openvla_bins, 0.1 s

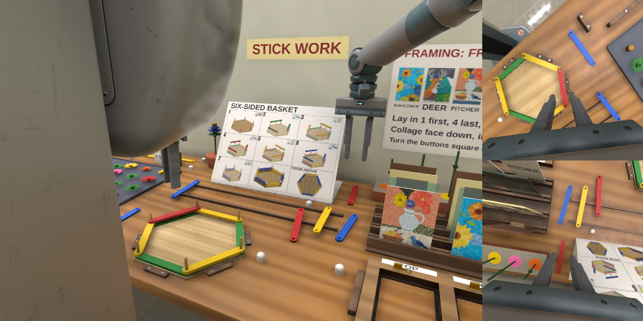R 330 -15 922, 1 95 32, -90 -13 42, 36. L -180 52 835, 1 95 32, -54 -27 80, 36. Base. Camera 440, -1 -95 -32

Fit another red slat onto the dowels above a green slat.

128 143 133 128 128 128 71 128 128 128 128 128 128 71 128 128 128
